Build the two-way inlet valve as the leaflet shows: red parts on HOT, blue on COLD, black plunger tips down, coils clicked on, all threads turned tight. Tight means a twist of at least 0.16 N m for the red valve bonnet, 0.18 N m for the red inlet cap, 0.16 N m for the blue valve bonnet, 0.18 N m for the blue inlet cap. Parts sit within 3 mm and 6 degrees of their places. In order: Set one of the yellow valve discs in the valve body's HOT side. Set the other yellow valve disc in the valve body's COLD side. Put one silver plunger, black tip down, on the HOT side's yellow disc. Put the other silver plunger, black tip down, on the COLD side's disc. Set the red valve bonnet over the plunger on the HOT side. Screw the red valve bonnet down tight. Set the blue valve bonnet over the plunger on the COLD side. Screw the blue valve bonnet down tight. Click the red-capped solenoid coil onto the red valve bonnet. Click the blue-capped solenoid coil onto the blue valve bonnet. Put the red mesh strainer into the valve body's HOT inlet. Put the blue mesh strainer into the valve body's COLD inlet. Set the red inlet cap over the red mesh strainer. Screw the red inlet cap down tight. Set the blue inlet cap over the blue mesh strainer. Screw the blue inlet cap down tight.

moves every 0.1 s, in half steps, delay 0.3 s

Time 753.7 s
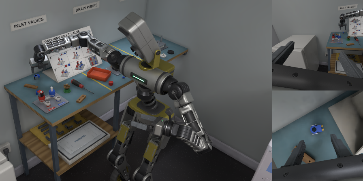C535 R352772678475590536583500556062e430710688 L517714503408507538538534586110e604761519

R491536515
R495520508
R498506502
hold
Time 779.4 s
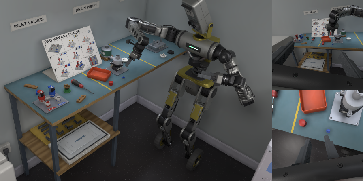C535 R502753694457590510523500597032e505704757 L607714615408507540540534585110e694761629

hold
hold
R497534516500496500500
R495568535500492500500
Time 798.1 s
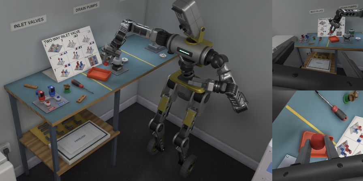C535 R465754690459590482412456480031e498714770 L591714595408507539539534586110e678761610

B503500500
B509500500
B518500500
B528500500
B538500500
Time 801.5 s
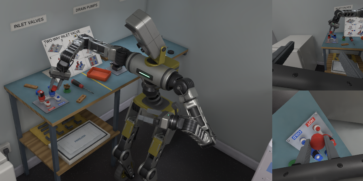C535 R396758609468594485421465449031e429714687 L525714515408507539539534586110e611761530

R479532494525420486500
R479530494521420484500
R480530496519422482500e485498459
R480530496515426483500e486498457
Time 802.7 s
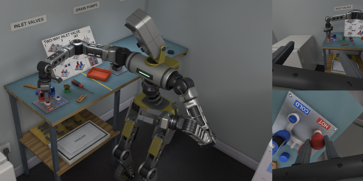C535 R387774606500600500518500402031e422715669 L525714515408507539539534586110e612760530

hold
hold
R500500502
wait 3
R500506500
R500514500
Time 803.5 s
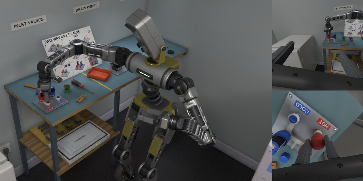C535 R387774606500600499517499402031e422715669 L525714515408507539539534586110e612760530

R500520500
R500520500
R500520500
R500520500
R500514500
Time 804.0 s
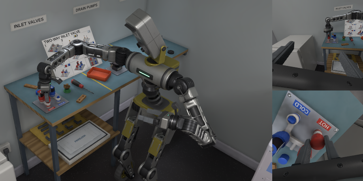C535 R387776606500600500517499402031e422716669 L525714515408507539539534586110e612760530

R500504500
hold
hold
R500504500500546500500
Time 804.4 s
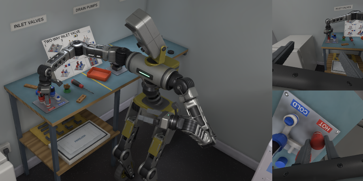C535 R387780606500600499517499402031e422716669 L525714515408507539539534586110e612760530

R500504500500592500500
R500504500500612500500
R500504500500614500500
R500504500500616498500e498496500
R500504500500616498500
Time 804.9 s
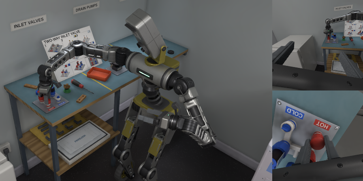C535 R387780606500600499475499403031e422717669 L525714515408507539539534586110e612760530

R500504500502614500500
R500504500502614498500
R500504500500614498500
R500504500500614498500
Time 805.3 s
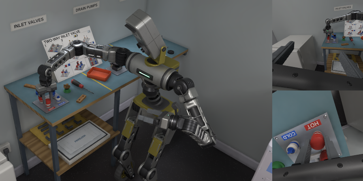C535 R387780606500600499417499445031e422716669 L525714515408507539539534586110e612761530

R500504498500616498500
R500504498500616498500e498494498
R500504498500614498500
R500504500500614498500
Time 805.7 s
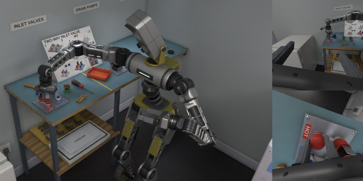C535 R387780606500600500403500524031e422717669 L525714515408507539539534586110e612761530

R498504500500614498500
R498504500500616498500
R498504500500616498500
R498504500500614500500
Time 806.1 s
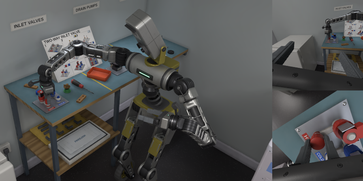C535 R387780606500600500463500593031e422716669 L525714515408507539539534586110e612761530

R498504500500614500500e500498502
R498504500500616500500
R498504500500616500500
R498504500500614500500
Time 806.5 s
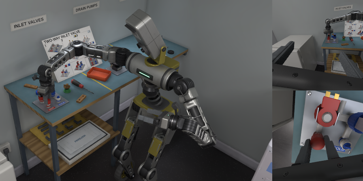C535 R387780606500600500534500594031e422717669 L525714515408507539539534586110e612761530

R498504500500614500500
R500502500500608500500e498494500
R500502500500568500500
R500502500500526500500
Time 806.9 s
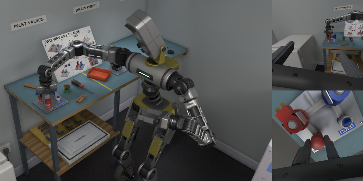C535 R387780606500600500596500527031e422717669 L525714515408507539539534586110e612761530

hold
hold
R500502500500500498510
hold
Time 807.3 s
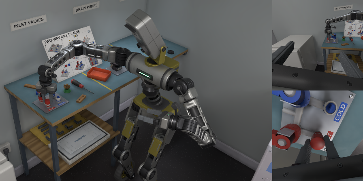C535 R387780606500600500599500487031e422716669 L525714515408507539539534586110e612761530

R500502500500500500500
hold
R498500500500492500500
R498500500500452500500
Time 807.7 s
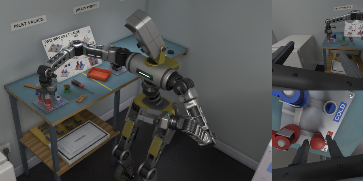C535 R387780606501600500599499487041e422716669 L525714515408507539539534586110e612761530

R500500500500408500500
R500500500500386500500
R500500500498384500500
R500500500498382500500
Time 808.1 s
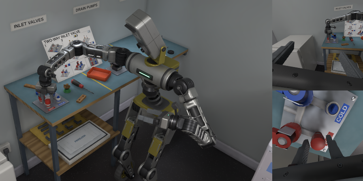C535 R387780606500600500600500501041e422716668 L525714515408507539539534586110e612761530

R500500500500382502500
R500500500500382502500e498492500
R500500500500382500500
R500498498498382500500
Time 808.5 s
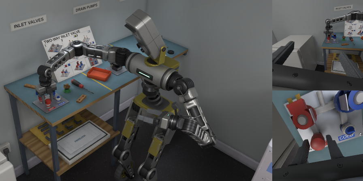C535 R387780606500600499556500583041e422717669 L525714515408507539539534586110e612761530

R500500500500382500500
R500500500500382500500
R500500500500384500500
R500502500498384500500
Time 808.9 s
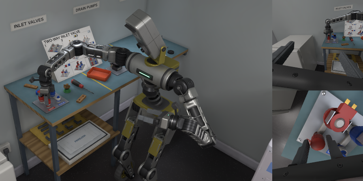C535 R387780606500600499484501599041e422716669 L525714515408507539539534586110e612761530

R500500500498382500500
R500500500500382500500e500494502
R500500500500382502500
R500500500498382500500
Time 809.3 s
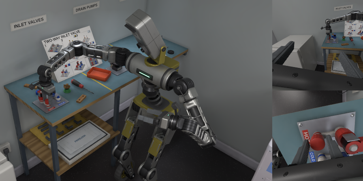C535 R387780606500600500414501552041e422717669 L525714515408507539539534586110e612761530

R500500502500382500500
R500500500500382500500
R500500498500382500500
R500500500500382500500
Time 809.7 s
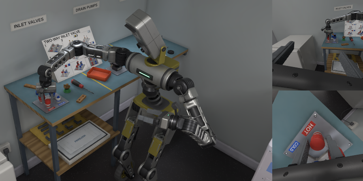C535 R387780606500600499406500467041e422717669 L525714515408507539539534586110e612761530

R500500500500382500500e500494502
R500500500498384500500
R500500500498384500500
R500502502500382500500
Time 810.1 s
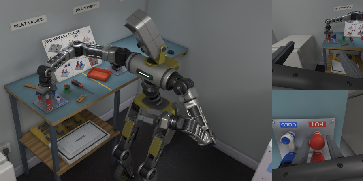C535 R387780606500600500475500403041e422717669 L525714515408507539539534586110e612761530

R500500500500390502500
R500500498500430500500
R500500500500474500500
hold
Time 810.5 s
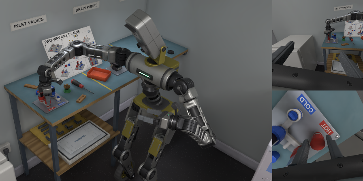C535 R387780606501600499548499412041e422717669 L525714515408507539539534586110e612761530

hold
R500500500500500500478
hold
hold
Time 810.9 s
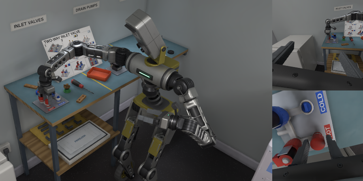C535 R387780606500600500573500432041e422717669 L525714515408507539539534586110e612761530

hold
R500500500500526500500
R500500500500574500500
R500500500500606500500e498496498
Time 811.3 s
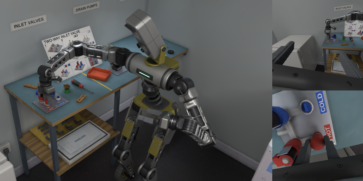C535 R387780606500600499573500432032e422717669 L525714515408507539539534586110e612761530

R500500500500616500500
R500500500500618500500
R500500500500618498500
R500500500500618498500
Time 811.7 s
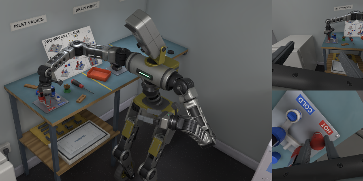C535 R387780606500600499514499401032e422717669 L525714515408507539539534586110e612761530

R500500500500618498500e498494498
R500500500500618498500
R500500500500618498500
R500500500502618498500
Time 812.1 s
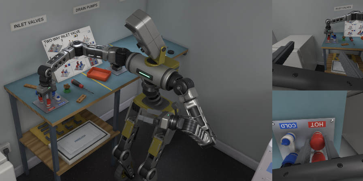C535 R387780606500600499434499425032e422717669 L525714515408507539539534586110e612761530

R500500500502618498500
R500500500500618498500
R500500500500618498500
R500500500500618498500e498494498
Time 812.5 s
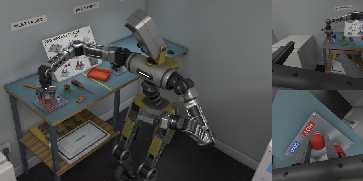C535 R387781606500600500400500492032e422717669 L525714515408507539539534586110e612761530

R500500498500618498500
R500500498500618498500
R500500500500618498500
R498500500500618498500
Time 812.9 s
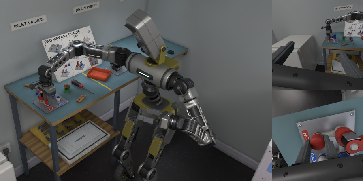C535 R387781606499600500430500571032e422717669 L525714515408507539539534586110e612761530

R498498500500618498500
R498498500500618500500
R498498500500618500500e500496502
R498498500500618500500
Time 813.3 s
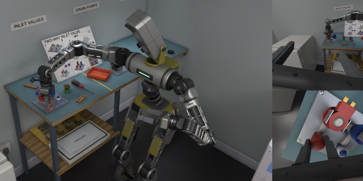C535 R387781606500600500520500598032e422717669 L525714515408507539539534586110e612761530

R498498500500618500500
R498498500500618500500
R498498500500618500500
R500498500500592500500
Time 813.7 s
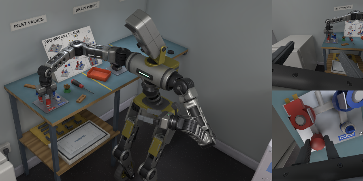C535 R387781606500600500588500548032e422717669 L525714515408507539539534586110e612761530

R500498500500546500500
Re498494498
hold
hold
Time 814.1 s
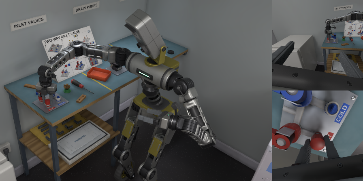C535 R387781606500600500599500488032e422717669 L524714515408507539539534586110e612761530

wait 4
R500496500
hold
hold
R500496500500500500510
R500496500500500500509
hold
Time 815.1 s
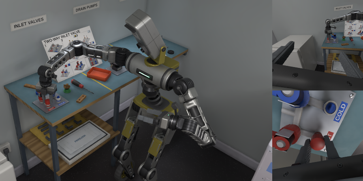C535 R387781606500600500599500487032e422717669 L524714515408507539539534586110e612761530

hold
R500502500500474500500
R500502500500428500500
R500502500500396500500
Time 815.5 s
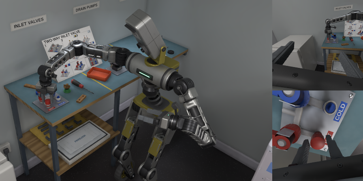C535 R387780606500600499599500487041e422716669 L525714515408507539539534586110e612761530

R500500500500384500500
R500500500500382500500
R500500500500382500500e500494502
R500500500500382500500
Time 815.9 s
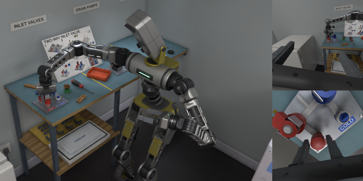C535 R387780606500600499591500541041e422717669 L525714515408507539539534586110e612761530

R500500500498382500500
R500500500498382500500
R500500500500382502500
R500500500500384502500
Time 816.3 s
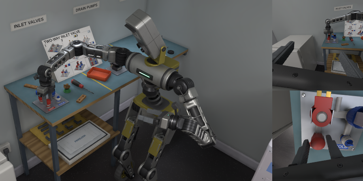C535 R387780606501600500527500596041e422716668 L525714515408507539539534586110e612761530

R500500500500384500500
R500500500500382500500e498494498
R500500500500382500500
R500500500498382500500
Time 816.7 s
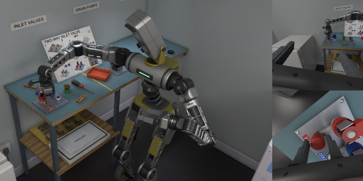C535 R387780606500600500436500577041e422717669 L525714515408507539539534586110e612761530

R500500500498382500500
R500500500500382500500
R500500500500382500500
R500500500500382500500
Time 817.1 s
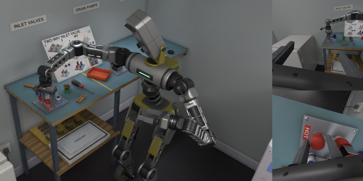C535 R387780606500600499400500500041e422717669 L525714515408507539539534586110e612761530

R500500500500382500500e500494502
R500500500500382500500
R500500500498384500500
R500500500500384500500
